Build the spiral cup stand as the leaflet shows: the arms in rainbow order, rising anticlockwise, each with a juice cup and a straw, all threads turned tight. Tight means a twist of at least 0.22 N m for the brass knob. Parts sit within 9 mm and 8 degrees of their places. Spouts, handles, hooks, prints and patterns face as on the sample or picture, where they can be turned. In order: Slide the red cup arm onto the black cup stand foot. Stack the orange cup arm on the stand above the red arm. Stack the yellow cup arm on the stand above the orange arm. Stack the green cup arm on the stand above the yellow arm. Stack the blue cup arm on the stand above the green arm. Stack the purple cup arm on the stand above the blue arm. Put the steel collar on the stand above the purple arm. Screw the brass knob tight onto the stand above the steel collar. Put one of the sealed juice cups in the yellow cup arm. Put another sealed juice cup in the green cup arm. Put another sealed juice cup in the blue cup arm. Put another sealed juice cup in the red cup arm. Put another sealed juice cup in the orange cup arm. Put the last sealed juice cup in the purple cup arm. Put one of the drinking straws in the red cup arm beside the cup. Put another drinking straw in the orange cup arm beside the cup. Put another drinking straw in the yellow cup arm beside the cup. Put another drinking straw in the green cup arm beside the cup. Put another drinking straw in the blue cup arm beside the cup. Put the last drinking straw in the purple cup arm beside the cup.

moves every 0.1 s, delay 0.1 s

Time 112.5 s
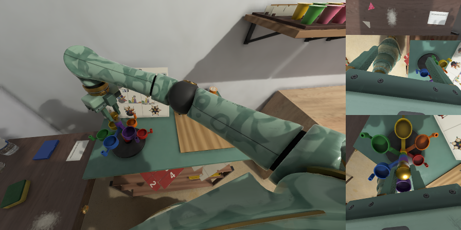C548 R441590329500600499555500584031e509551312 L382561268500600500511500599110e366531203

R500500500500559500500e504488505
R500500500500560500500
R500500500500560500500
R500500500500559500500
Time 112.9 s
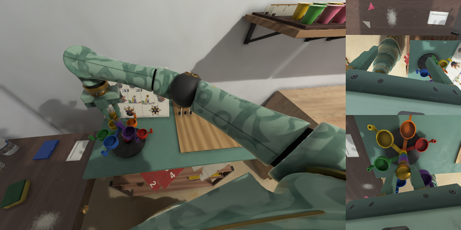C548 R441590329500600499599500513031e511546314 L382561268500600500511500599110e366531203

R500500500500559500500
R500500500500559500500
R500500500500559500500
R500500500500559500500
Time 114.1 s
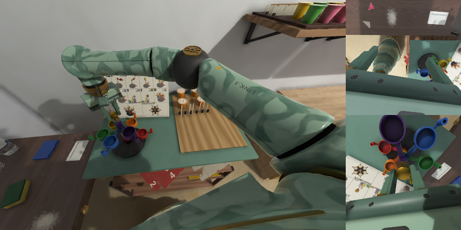C548 R441590329500600500424500435031e511532315 L382560268500600500511500599110e366531203

R501500500500559500500e498486497
R501500500500559500500
R501501500500559500500
R500501500500558500500
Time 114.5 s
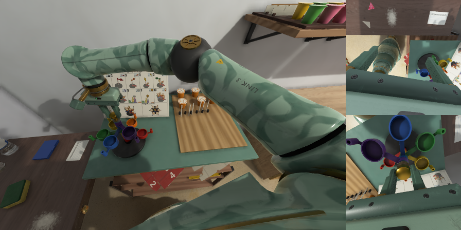C548 R441590329500600499401500515031e511527314 L382561268500600500511500599110e366531203

R500501500500550500500
R500500500500539500500e496489495
R500500500500522500500
hold
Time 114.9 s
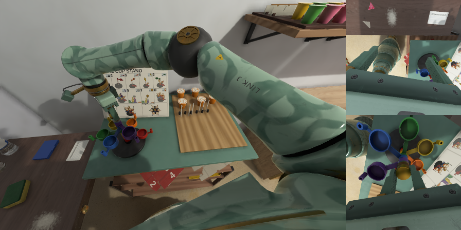C548 R441590329500600499436501577031e510522312 L382561268500600500511500599110e366531203

hold
hold
R500500500500500500510
hold
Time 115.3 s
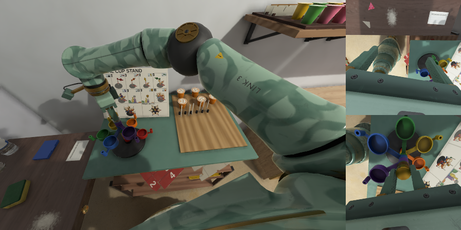C548 R441590328500600499441501581031e510522312 L382561268500600500511500599110e366531203

hold
R501500499
R501500499500492500500
R501499500500479500500
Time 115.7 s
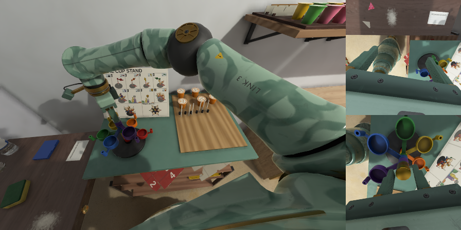C548 R441590328500600499441501580041e510522312 L382561268500600500511500599110e366531203

R500499500500464500500
R500500500501451500500
R500500500501444500500
R500500500500442500500
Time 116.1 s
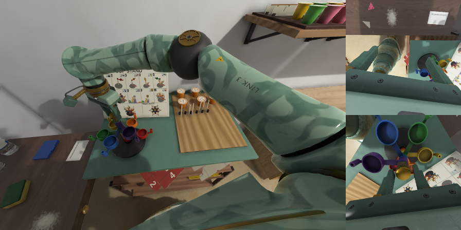C548 R441590329500600500406500535041e511525313 L382561268500600500511500599110e366531203

R500500499500441500500
R501500499500441500500
R501499500500442500500
R500499500500442500500e500509501
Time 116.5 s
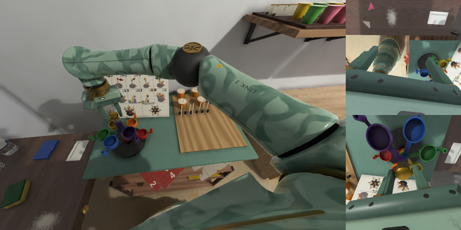C548 R441590329500600499412499453041e512531315 L382561268500600500511500599110e366531203

R500500499500442500500
R500500499501441500500
R500500499501441500500
R501499500500441500500
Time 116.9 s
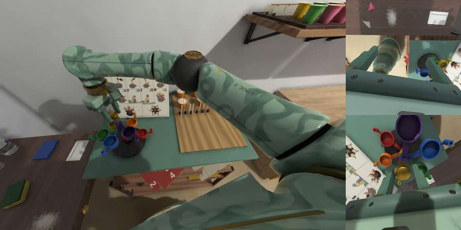C548 R441590329499600500477499403041e512535316 L382561268500600500511500599110e366531203

R501499500500441500500
R500500500500442500500
R500500499500442500500
R500500499501442500500
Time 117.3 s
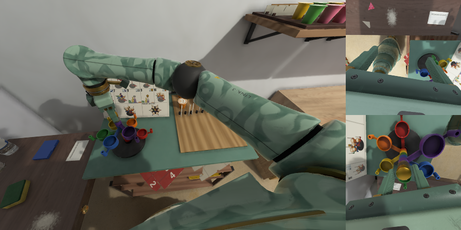C548 R441590329500600499558499418041e512540315 L382561268500600500511500599110e366531203

R501500499501441500500
R501499500500441500500
R501500500500441500500
R500500500500442500500
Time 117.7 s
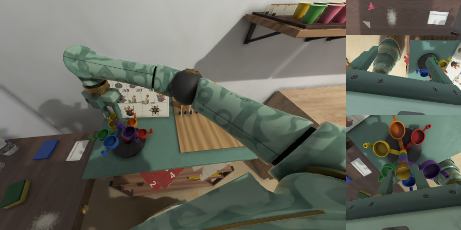C548 R441590329500600499600500490041e511545315 L382561268500600500511500599110e366531203

R500500500500442500500
R500499499500441500500
R500499500500441501500
R501500500500442501500
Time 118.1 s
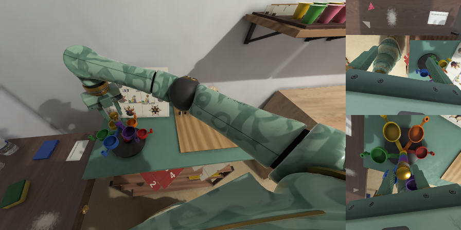C548 R441590329500600499573501568041e510549313 L382561268500600500511500599110e366531203

R501500500501442500500
R500500499501441500500
R500499499500446500500
R500500499500456500500
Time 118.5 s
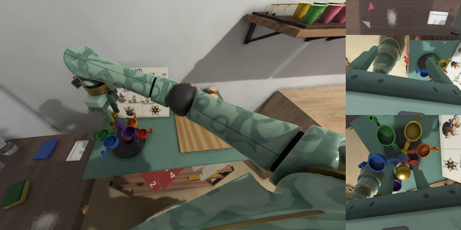C548 R441590329500600500498500600041e509553311 L382561268500600500511500599110e366531203

R501500500500470500485
R500499500500486500500
hold
R500499500
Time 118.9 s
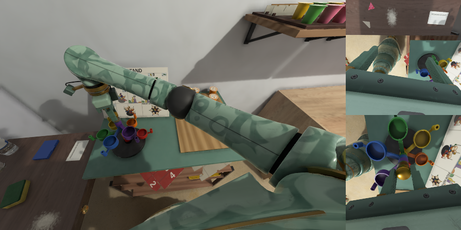C548 R441590329500600500463500593031e508555310 L382561268500600500511500599110e366531203

hold
R500499500500500500491
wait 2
R500499500500515500500
R500500500500530500500
R500500500500545500500
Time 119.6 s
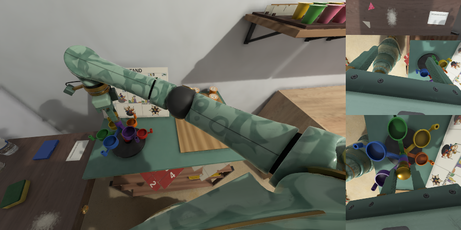C548 R441590329500600500469500595031e508554311 L382561268500600500511500599110e366531203

R500500500500554500500
R500500500500558500500
R500500500500558500500
R500500500500558500500
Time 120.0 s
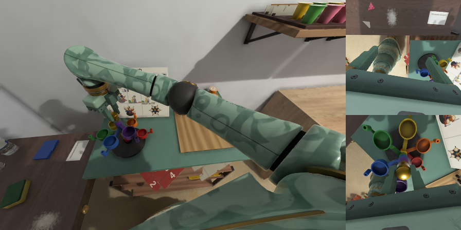C548 R441590329500600499530501595031e509551312 L382561268500600500511500599110e366531203

R500500500500559500500
R500500500500559500500
R500500500500559500500
R500500500500559500500
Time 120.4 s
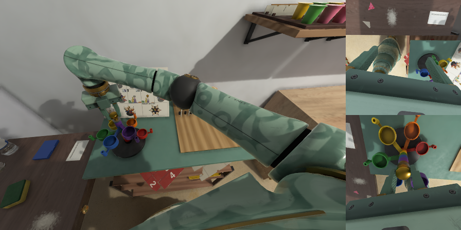C548 R441590329500600499595500530031e510548314 L382561268500600500511500599110e366531203

R500500500500558500500
R500500500500558500500
R500500500500559500500
R500500500500559500500
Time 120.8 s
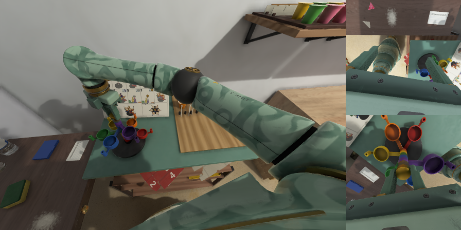C548 R441590329500600500586500449031e511544315 L382561268500600500511500599110e366531203

R500500500500558500500e501486501
R500500500500559500500
R500500500500559500500
R500500500500559500500
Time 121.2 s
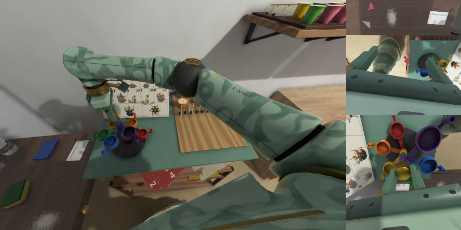C548 R441590329500600500518500402031e512539316 L382561268500600500511500599110e366531203

R500500500500558500500
R500501500500558500500
R501501500500559500500
R501501500500559500500e499485498
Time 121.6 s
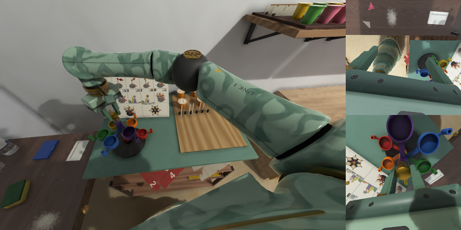C548 R441590329500600500438500422031e511534315 L382561268500600500511500599110e366531203

R501501500500558500500
R501501500500558500500
R501501500500558500500
R501501499500559500500
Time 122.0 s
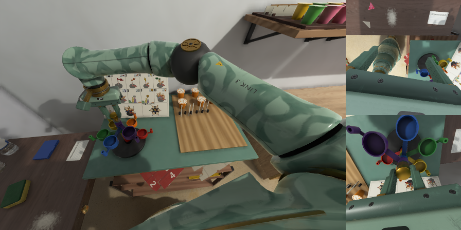C548 R441590329500600499400500495031e511528314 L382561268500600500511500599110e366531203

R500501499500557500500
R500501499500549500500
R500501499500538500500
R500501500500522500500
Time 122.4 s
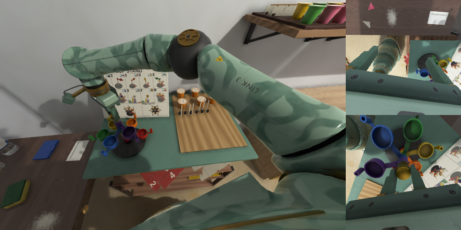C548 R441590329500600499427501568031e510524313 L382561268500600500511500599110e366531203

hold
R500501500500501500500
hold
R500500500500500500500
